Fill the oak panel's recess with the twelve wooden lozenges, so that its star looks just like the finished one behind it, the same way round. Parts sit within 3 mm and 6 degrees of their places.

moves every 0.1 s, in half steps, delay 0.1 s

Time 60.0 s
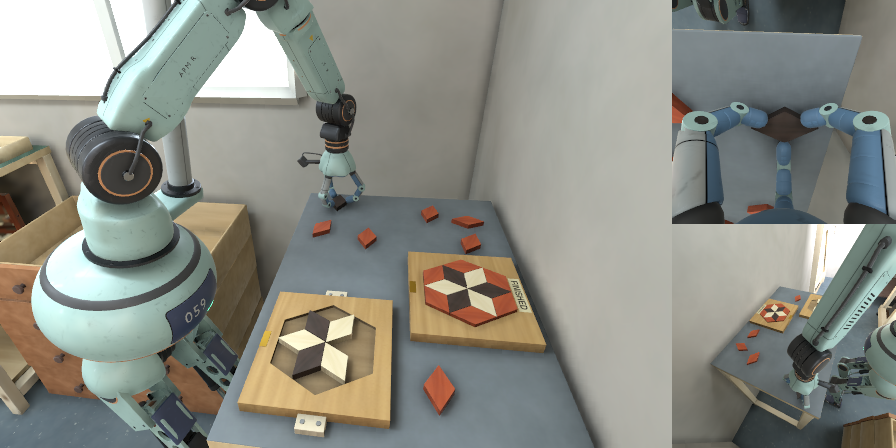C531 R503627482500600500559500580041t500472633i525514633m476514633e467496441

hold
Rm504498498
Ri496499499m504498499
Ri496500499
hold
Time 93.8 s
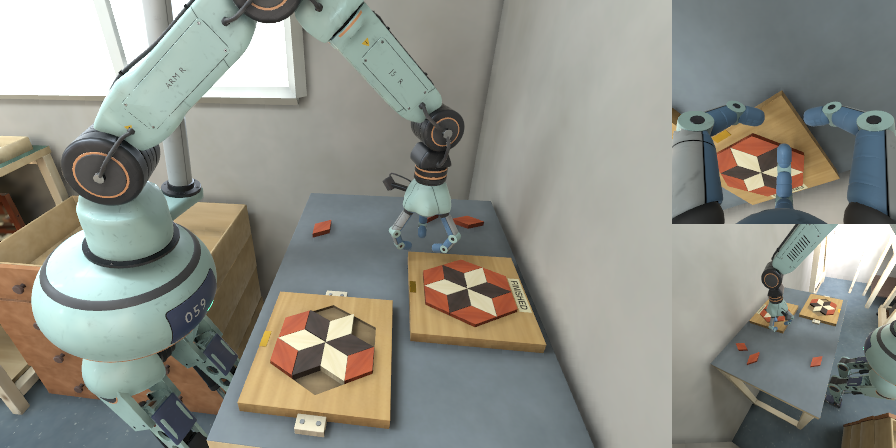C531 R548617418499600499595501532048t500468633i528516633m473516632e482500407

R574500575501502497500
R574500575501502497500
R574500575
R573502574
R567502568502502496500
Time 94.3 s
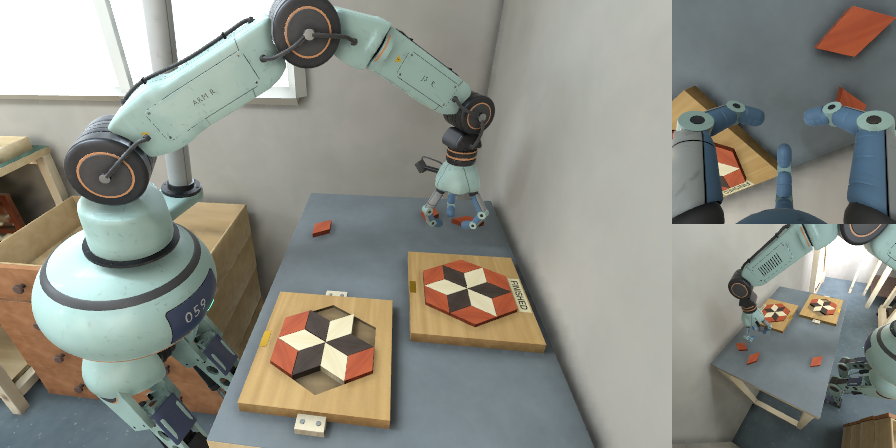C531 R569617439501600499595500531048t500468633i528516633m473516632e492517418

R558500558
R546500544
R532504529
R517504515
hold
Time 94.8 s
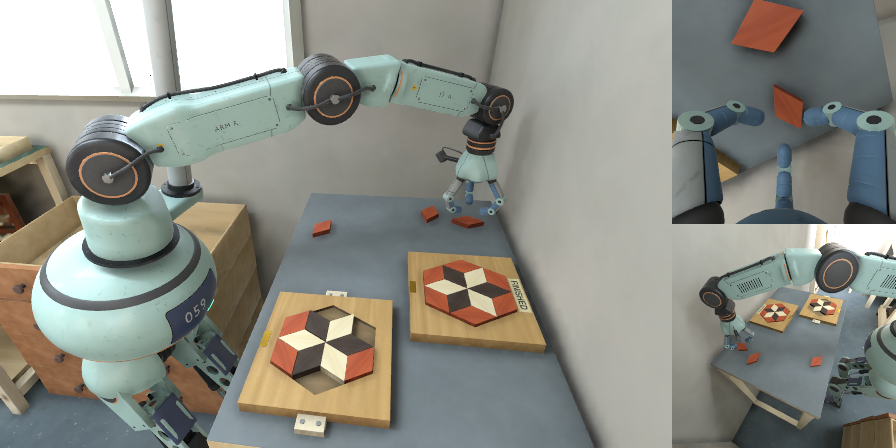C531 R582618453502600500595498530048t500468633i528516633m473516632e499542427

R502500499502500499500
R500500500
hold
R500502500
R498514501
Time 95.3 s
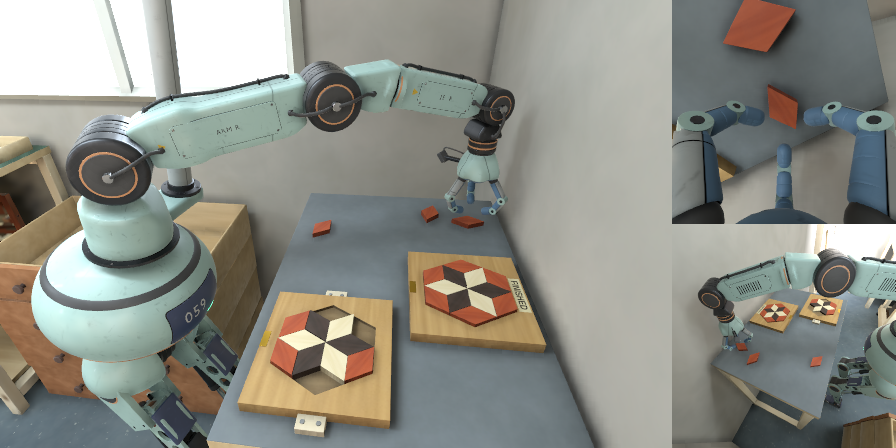C531 R583618453502600501595498530048t500468633i528516633m473516632e499544427

R496526501
R496532501498500501500
R498530501
R498524501
R500516500
